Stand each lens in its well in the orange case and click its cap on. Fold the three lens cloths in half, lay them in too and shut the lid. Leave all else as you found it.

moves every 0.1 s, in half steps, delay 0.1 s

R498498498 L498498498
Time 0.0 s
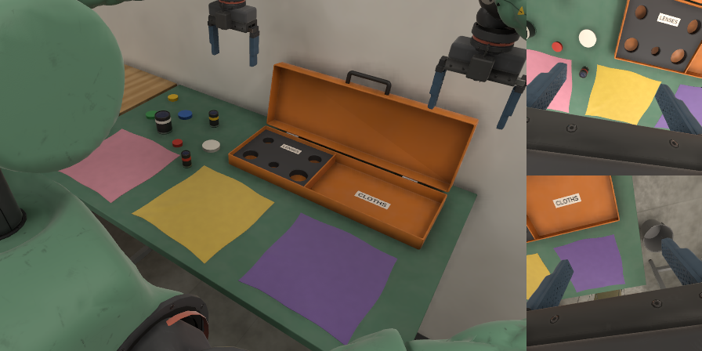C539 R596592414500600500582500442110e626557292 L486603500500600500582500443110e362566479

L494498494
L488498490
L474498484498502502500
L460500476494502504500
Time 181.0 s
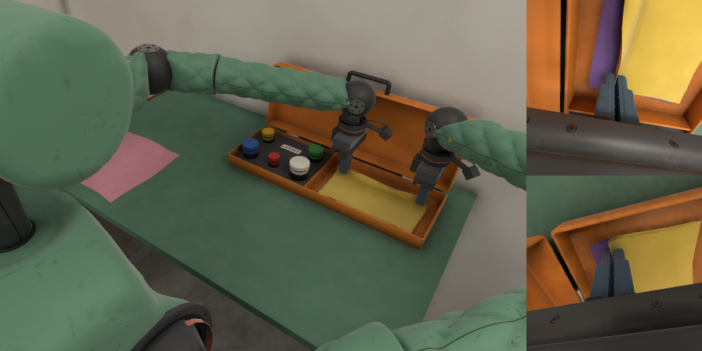C539 R604669440500600500442500418003e626583319 L560669470500600500442500418003e434602482

R502502506 L502502506
hold
hold
hold
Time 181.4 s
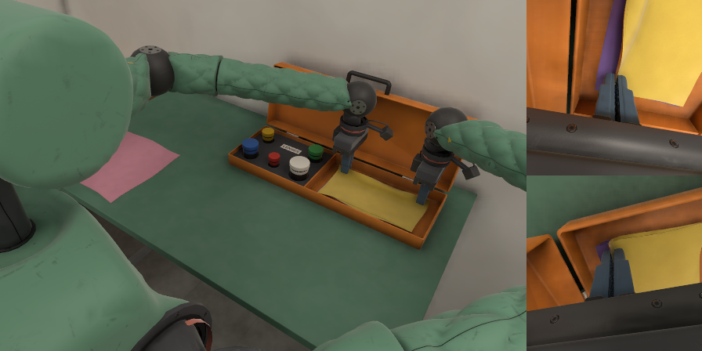C539 R604670442500600500442500418003e626584320 L561670472500600500442500418003e435602481

hold
R498496500
R496496502 L496496500
L494496502
R494496500 Le512504496
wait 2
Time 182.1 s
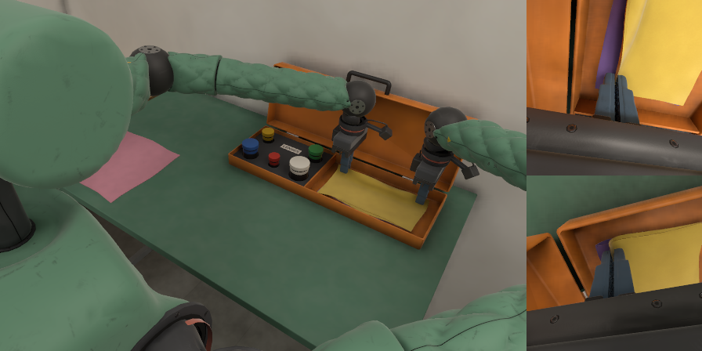C539 R604670442500600500442500418003e625583321 L561670472500600500442500418003e435602482

hold
hold
hold
R498496500500498500526 L498498500500500500526
hold
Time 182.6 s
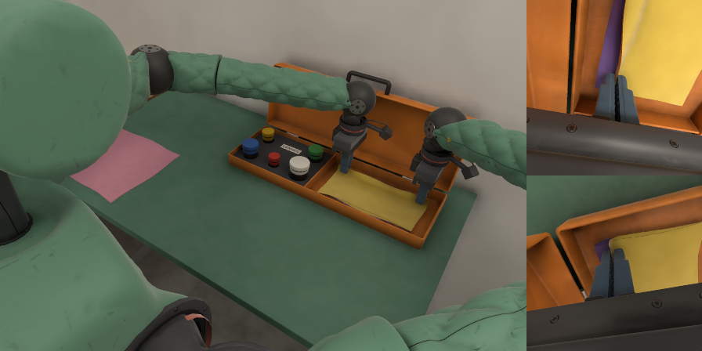C539 R604670442500600500442500418003e626583321 L561670472500600500442500418003e435602482

R498496500500500500500
L498496498
hold
hold
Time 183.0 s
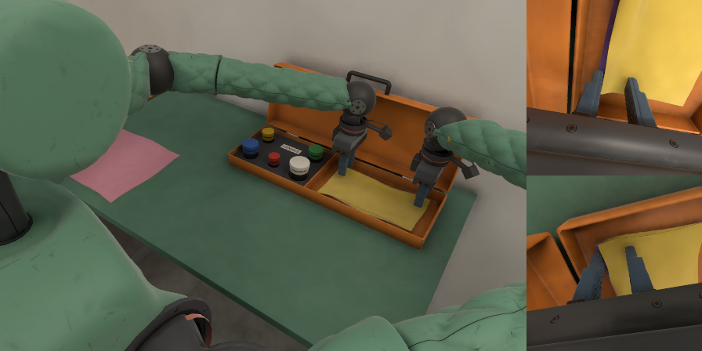C539 R604670442500600500443500418029e625583321 L561670472500600500442500418029e435602481

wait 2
R498488500 L498488500
R498478498500500500503 L496478500500500500503
R494460496 L494460500
R488446492500500500510 L490446494500500500507
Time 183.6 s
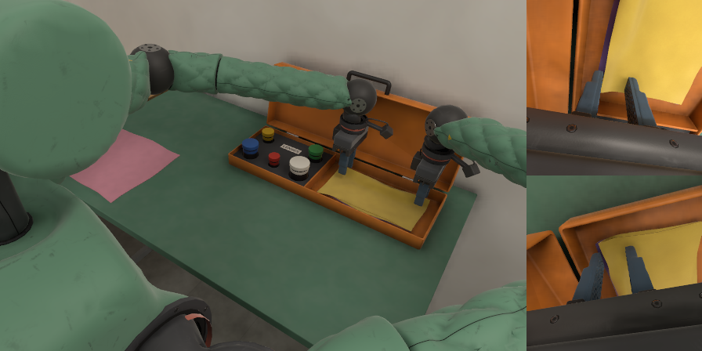C539 R604668442500600500443500418029e626582320 L561668472500600500442500418032e435601482

R478430482 L478432482
R464422472500500500506e500492498 L462424470500500500506e480468506
R446426470e498470492 L444426468
R430434476 L430432476
